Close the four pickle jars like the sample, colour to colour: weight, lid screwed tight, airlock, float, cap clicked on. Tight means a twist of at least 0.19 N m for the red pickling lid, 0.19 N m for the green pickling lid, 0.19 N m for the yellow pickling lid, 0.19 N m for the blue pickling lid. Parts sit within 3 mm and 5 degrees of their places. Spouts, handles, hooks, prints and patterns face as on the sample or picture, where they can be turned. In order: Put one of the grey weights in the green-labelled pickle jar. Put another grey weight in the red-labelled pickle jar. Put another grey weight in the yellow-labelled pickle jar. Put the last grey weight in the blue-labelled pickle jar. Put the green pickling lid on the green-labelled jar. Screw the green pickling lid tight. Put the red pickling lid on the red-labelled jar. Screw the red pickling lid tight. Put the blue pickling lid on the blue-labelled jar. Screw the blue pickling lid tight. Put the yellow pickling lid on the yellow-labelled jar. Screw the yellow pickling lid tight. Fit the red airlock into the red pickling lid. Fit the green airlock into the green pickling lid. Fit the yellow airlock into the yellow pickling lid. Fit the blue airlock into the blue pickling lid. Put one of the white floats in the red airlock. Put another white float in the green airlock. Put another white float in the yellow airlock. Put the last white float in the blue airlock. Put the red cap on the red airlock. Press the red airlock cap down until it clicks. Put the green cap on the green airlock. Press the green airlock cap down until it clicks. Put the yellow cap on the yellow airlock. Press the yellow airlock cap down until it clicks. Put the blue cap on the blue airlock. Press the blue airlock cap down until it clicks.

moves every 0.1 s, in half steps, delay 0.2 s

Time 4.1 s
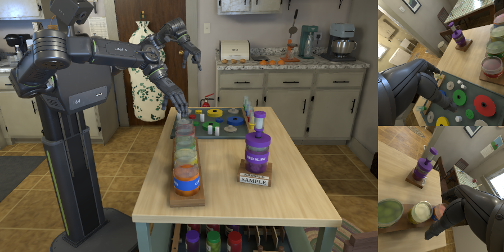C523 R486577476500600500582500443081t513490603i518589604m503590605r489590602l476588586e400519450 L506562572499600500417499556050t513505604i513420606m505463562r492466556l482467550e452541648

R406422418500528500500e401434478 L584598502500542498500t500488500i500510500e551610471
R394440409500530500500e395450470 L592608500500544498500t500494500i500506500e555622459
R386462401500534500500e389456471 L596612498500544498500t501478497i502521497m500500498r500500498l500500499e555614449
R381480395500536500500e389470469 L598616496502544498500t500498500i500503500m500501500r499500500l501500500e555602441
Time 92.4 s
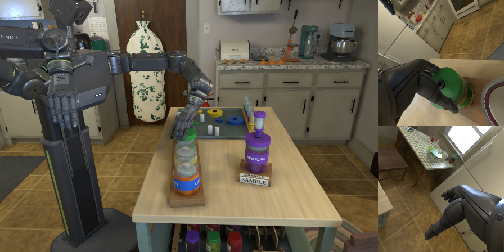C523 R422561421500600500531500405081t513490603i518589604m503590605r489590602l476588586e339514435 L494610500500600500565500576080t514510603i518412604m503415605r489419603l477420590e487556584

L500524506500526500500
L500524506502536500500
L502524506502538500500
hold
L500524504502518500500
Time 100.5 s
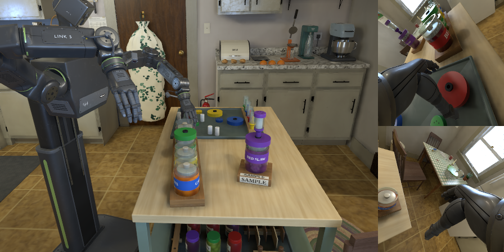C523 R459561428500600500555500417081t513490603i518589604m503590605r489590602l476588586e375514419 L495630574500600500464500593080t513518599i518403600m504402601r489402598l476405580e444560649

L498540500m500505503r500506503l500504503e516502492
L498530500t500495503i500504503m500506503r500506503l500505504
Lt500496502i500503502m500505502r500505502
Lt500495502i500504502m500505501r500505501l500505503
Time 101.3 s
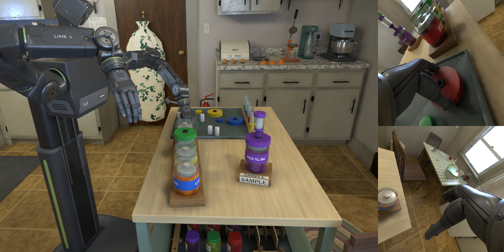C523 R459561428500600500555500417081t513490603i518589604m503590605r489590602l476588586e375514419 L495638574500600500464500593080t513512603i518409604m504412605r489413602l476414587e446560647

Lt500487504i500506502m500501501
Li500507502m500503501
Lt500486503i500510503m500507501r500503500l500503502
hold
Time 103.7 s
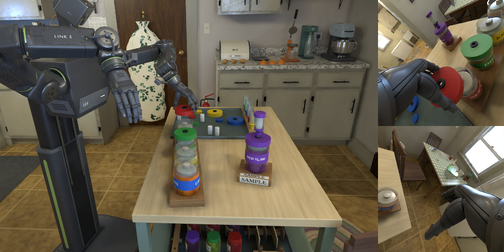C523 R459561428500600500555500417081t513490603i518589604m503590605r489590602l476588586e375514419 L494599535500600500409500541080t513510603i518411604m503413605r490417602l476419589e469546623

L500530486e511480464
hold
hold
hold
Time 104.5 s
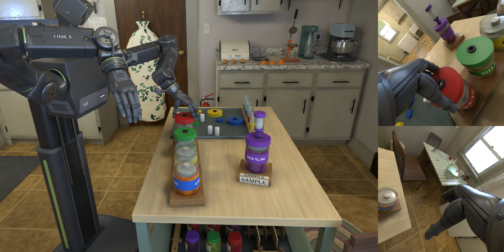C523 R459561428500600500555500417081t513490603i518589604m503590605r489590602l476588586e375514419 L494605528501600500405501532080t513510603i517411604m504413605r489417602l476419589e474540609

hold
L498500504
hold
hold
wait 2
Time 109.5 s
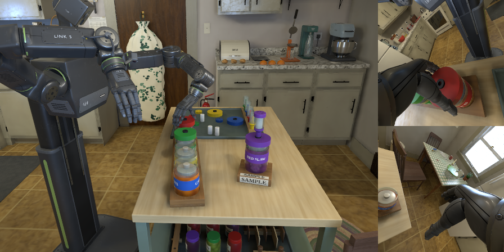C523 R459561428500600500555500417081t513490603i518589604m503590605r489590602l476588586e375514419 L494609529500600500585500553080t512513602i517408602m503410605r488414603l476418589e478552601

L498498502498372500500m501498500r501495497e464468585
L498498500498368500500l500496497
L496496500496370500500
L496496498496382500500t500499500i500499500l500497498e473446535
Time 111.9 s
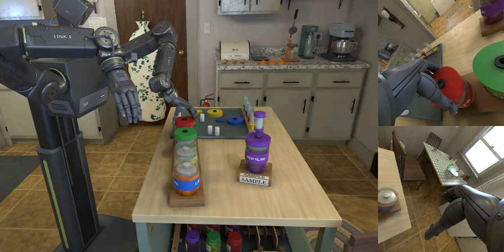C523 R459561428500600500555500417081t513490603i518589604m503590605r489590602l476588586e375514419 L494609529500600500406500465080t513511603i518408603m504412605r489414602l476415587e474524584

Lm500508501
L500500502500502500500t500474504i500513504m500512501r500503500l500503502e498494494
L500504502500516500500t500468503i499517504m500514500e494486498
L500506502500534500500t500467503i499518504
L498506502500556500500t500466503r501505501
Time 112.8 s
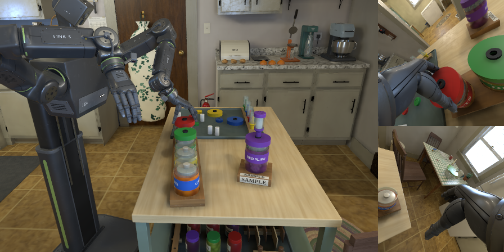C523 R459561428500600500555500417081t513490603i518589604m503590605r489590602l476588586e375514419 L494609529500600500401500487080t513509604i517411604m503413605r489418602l476419589e472522588

L496508506498644498500e483600644
L498508508498636498500e479578611
L498508508498622498500e482558572
L500506506498600498500e487542548
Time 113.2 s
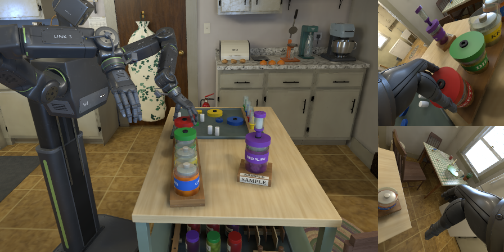C523 R459561428500600500555500417081t513490603i518589604m503590605r489590602l476588586e375514419 L494609529498600501414498552080t513509604i517411604m503413605r489418602l476419589e472533610

L500506506496580498500t499466502i501518504r500503500
L500506506496572500500
L500506506498576500500
L500506506500594500500
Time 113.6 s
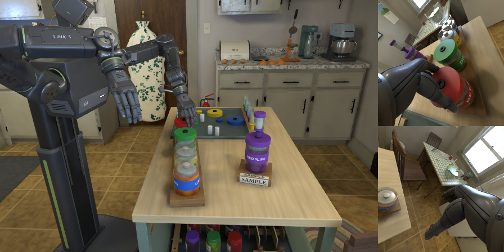C523 R459561428500600501555500417081t513490603i518589604m503590605r489590602l476588586e375514419 L494610529500600501456499590080t513509604i517411604m504413605r489418602l476419589e470541619

L500508504500612500500t498469502m500515501r500505501
L500508504498630500500
L500508504498642502500e536556433
L500508506496650502500e542538407
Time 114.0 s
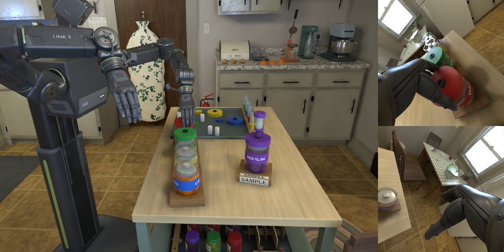C523 R459561428500600500555500417081t513490603i518589604m503590605r489590602l476588586e375514419 L494610529500600502499498600080t514507604i518410604m504412605r489417602l476419589e471546619

L500508504496646504500e539520393
L500506504496610504500e528504413
hold
hold
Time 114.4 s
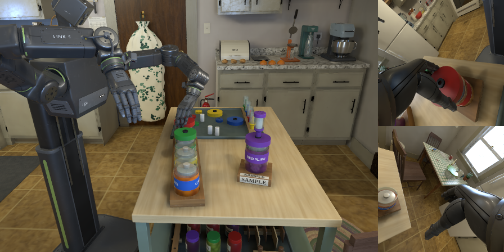C523 R459561428500600500555500417081t513490603i518589604m503590605r489590602l476588586e375514419 L494610529501600501567499574080t512507604i518410604m504411605r489416602l476419589e477552608

hold
L500506504500504500500
hold
hold
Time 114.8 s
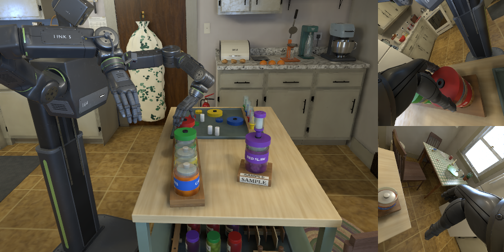C523 R459561428500600500555500417081t513490603i518589604m503590605r489590602l476588586e375514419 L494610529500600500585500553080t512507604i518410604m504412605r489417602l476419589e479552601

L500502504t500477503i500514504m500512501r501504501
L500500504t500492502i500505502m500504501r500501500
L500498504500500500500t500501500i500500499m500499500r500499500
Li500499499r500498500l500499499
L500498504t500501500i500499499m500498500r500498500l500498499
L498498504500494500500t500501500i500498499m500498499r500497500l500497499
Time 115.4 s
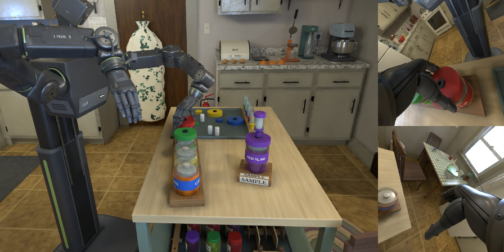C523 R459561428500600500555500417081t513490603i518589604m503590605r489590602l476588586e375514419 L494610529500600500585500552080t512509604i518409603m504411605r489416602l476419589e479551601

L498498502500460500500t500504498i500493495m500494497r500493499l500494497e491490530
L500498502500418500500t500507496i500489493r500490497l501494496
L500498502500384500500t501506497i500489492r501492497l501494496e470470581
L498498502498368500500i500495496
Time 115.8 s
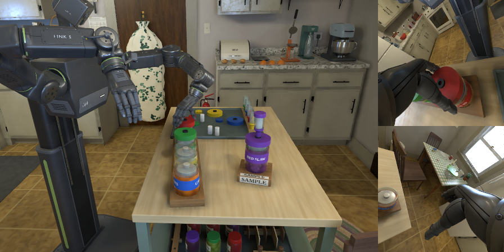C523 R459561428500600500555500417081t513490603i518589604m503590605r489590602l476588586e375514419 L494610529500600501580500560080t512512603i518405602m504406603r489410602l476414587e478551602

L496498502498366500500i500504501e464444567
L496496500496370500500i500507504e465438551
L496494498496382500500e473446533
L494494498494396500500e481466522
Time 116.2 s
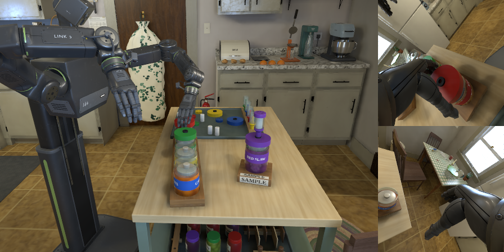C523 R459561428500600500555500417081t513490603i518589604m503590605r489590602l476588586e375514419 L495610530500600502526498597080t513517600i518401598m504404602r490404599l478411585e474546614

L494496496496408500500l499497498e490490514
L494498498496412500500
L496498498498404500500
L500496498498392498500l499497498
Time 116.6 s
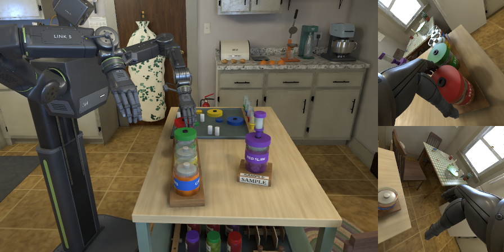C523 R459561428500600500555500417081t513490603i518589604m503590605r489590602l476588586e375514419 L494610530499600502466498594080t513517600i518405601m504404602r490404599l477410584e470539619

L502496496498376498500l499497498
L502494496498366496500e532508435
L502496496498360496500l500499499e536480401
L500496496498360496500e529440367
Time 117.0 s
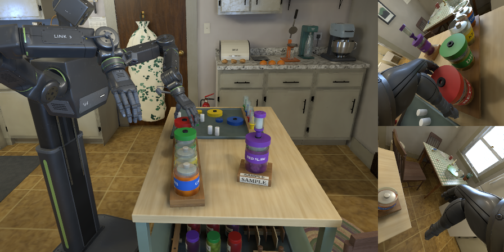C523 R459561428500600500555500417081t513490603i518589604m503590605r489590602l476588586e375514419 L494610529498600502425497566080t513517600i518405601m504404602r490404599l476407582e471540617

L500498498500358496500e514408340
L500496500502364496500t500496502i500503502m500503502r500503502l500502502e496394328
L500498502502398496500t500494503i500506503m500506503r500505503l500505503e485412360
L500500504i500506503r500506503
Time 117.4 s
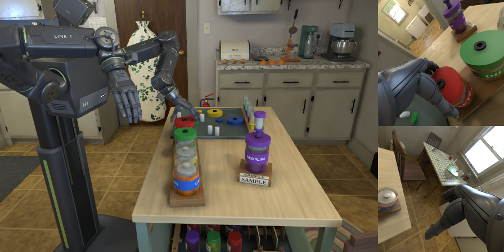C523 R459561428500600500555500417081t513490603i518589604m503590605r489590602l476588586e375514419 L494610529498600499400498499080t513517600i518405601m504404602r490404599l476407582e476535601

L500502504502472498500t500495502i500506503m500506502r500506502l500505503
L500502506t500495502m500505501r500506500
Lt500501500i499500500m500505500r500505500
Li499499500m500505500r500504500
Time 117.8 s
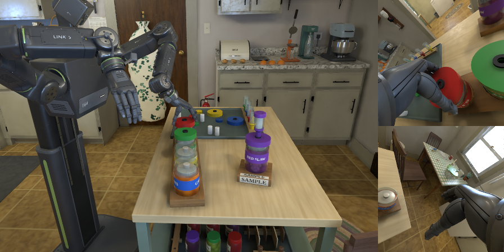C523 R459561428500600500555500417081t513490603i518589604m503590605r489590602l476588586e375514419 L494610528500600499406500465080t513512603i518410604m504411605r490411602l476412585e474524584

Lt500498501i499500500m499500500r500503500
Lt500488504i500506502m500501501l500503502
hold
Lt499488503m500503500l500503502
L500502504500502500500i499506502m500504500r500502500
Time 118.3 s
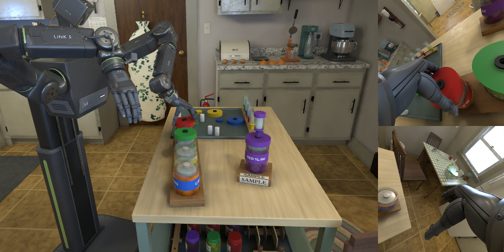C523 R459561428500600500555500417081t513490603i518589604m503590605r489590602l476588586e375514419 L494610529500600500407500464080t513513603i518410604m503413605r490417602l476414587e474524583

L500502504500516500500e498496506
L498504504500534500500t499488503i499507502r500503501
L498504504500556500500t498487503
L496504504500576500500
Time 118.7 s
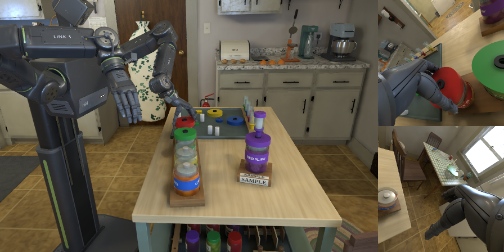C523 R459561428500600500555500417081t513490603i518589604m503590605r489590602l476588586e375514419 L494610529500600500406500465080t513511603i518411604m503413605r490417602l476417588e474523583

L496504502500600500500t498486503m500504500r500501500e502536602
L496504502500620500500t498484503i500507502e503576640
L496504504500636500500e496604662
L498504508498640500500t499484504i500510503m501507501r501503500e484598648
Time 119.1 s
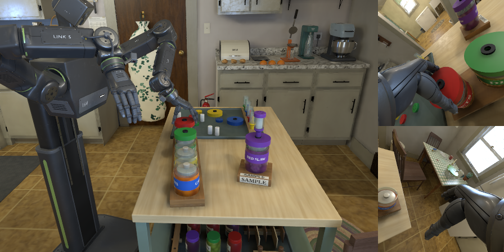C523 R459561428500600501555500417081t513490603i518589604m503590605r489590602l476588586e375514419 L494610528500600500400500499080t513511603i518412604m503413605r489417602l476417588e473523591

L498504508498634498500t500483503r501504501e477578617
L500504508498622498500t500482503i499512503m501508501r501505501e478558583
L500504506496600498500e485540548
L500504506496582498500
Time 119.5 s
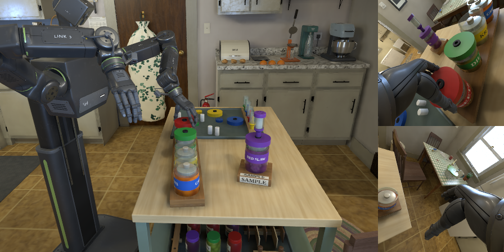C523 R459561428500600500555500417081t513490603i518589604m503590605r489590602l476588586e375514419 L494610529498600501423498563080t513510604i519410604m503412605r489416602l476417588e472537613

L500504504498572498500t499480503i499513503m500509501
L500504504498568498500t499479503
L500508504498562500500t498477503i499514503m500510501
L500512504498556500500
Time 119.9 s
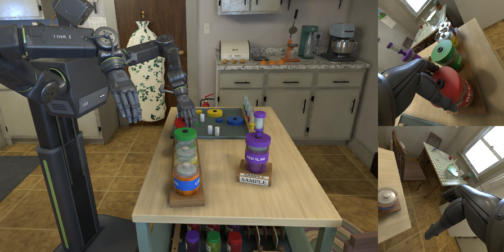C523 R459561428500600500555500417081t513490603i518589604m503590605r489590602l476588586e375514419 L494611529500600501462499592080t513509604i518411604m503413605r489417602l476417588e470541619

L500516504498550500500t498475503i499514503m501510501
L500520504498546500500t498473503i499515503
L500520504500546500500t498472503m501511501r501505501
L502518504500546502500t498470503i499516504
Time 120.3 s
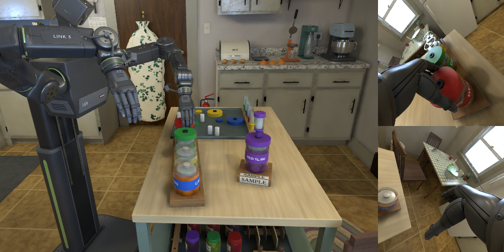C523 R459561428500600500555500417081t513490603i518589604m503590605r489590602l476588586e375514419 L494611529500600500491500600080t513509604i518412604m503413605r489417602l476417588e471544619

L502518504502546502500t501467503m500510501r500504500
L502518504502546502500t501465503i499518504
L502518504502546500500e513520476
L500520504500546500500t500463502i498520504m500511501r501505501
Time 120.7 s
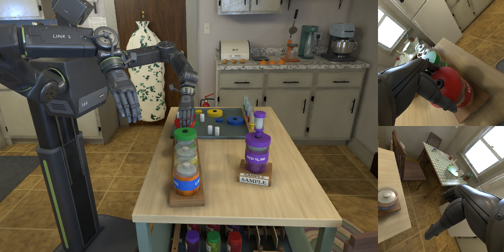C523 R459561428500600500555500417081t513490603i518589604m503590605r489590602l476588586e375514419 L493611529500600499515500599080t513509604i519411604m503413605r489417602l476417588e472549618

L500520504500546500500
L500520504502546500500
L500518504502546500500t499461501i499521504
L500518504502546500500t499460501m501512501
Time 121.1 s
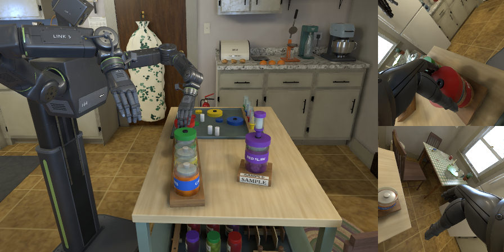C523 R459561428500600500555500417081t513490603i518589604m503590605r489590602l476588586e375514419 L494611529500600499537501593080t515509604i518411604m502413605r489417602l476417588e474551615

L500518504502548502500t499459500i500523504e515512462
L500520504502546502500t498458500m501513501e513506464
L498518504502540500500t498457500i500524505e513500464
L498518504500530500500t497456499i500525504r501506501
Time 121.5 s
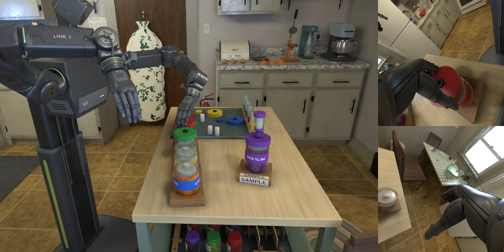C523 R459561428500600500555500417081t513490603i518589604m503590605r489590602l476588586e375514419 L494611529500600500558500582080t517508604i517410604m502413605r488417602l476417588e476553611

L498518504500524500500t497454499m502514501
L498520504500520500500
L498518504502520500500t497452497i500527504m502515500
L498518504502518500500t497451497
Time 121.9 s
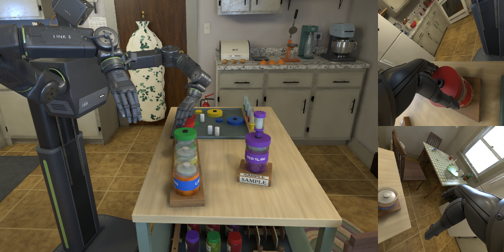C523 R459561428500600500555500417081t513490603i518589604m503590605r489590602l476588586e375514419 L494611529500600500570500571080t519507604i517411604m501413605r488417602l476417588e477553607

Lt497449496i500528504r502506500
L500500502500498500500
Lt496448495i500530504m503516500
Lt496447494
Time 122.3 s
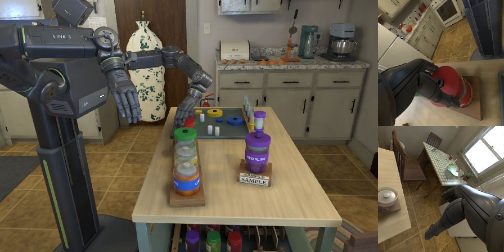C523 R459561428500600500555500417081t513490603i518589604m503590605r489590602l476588586e375514419 L494611529500600500576500565080t521506604i516411604m501413605r487417602l476417588e478553605

L500502502498498500500t496446494i500531504m502517501
hold
Lt497464500i499520504m501512501r501505501
L498500502t499492501i499505501m500503500r500501500
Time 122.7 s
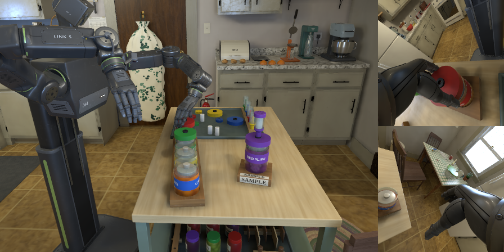C523 R459561428500600500555500417081t513490603i518589604m503590605r489590602l476588586e375514419 L494611529500600500574499567080t521506605i517410604m502412605r488417602l476417588e477553606

L498498502t500501500i499500500m500499500r500499500l500499500
Lt500501500i500499499m500499500r500499500l500499499
Lt500501500i500498499m500498500r500498500l500498499
Li500498499m500498499r500497500l500497498
Lt499505498i500493496m501493497r500491498l500494496
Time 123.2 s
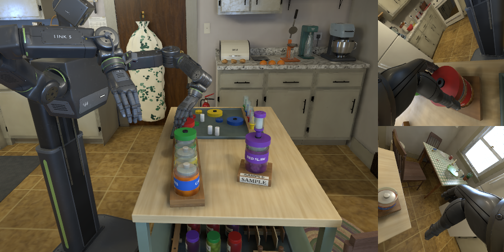C523 R459561428500600500555500417081t513490603i518589604m503590605r489590602l476588586e375514419 L494611529500600500574500567080t521509604i517408603m501411605r488416602l476417589e477553606

Lt495509495m501494497r501489497l500490494
Lt494507496i500497498m501496498
Li501501500m501499499r501496498
Li501503502r501499499
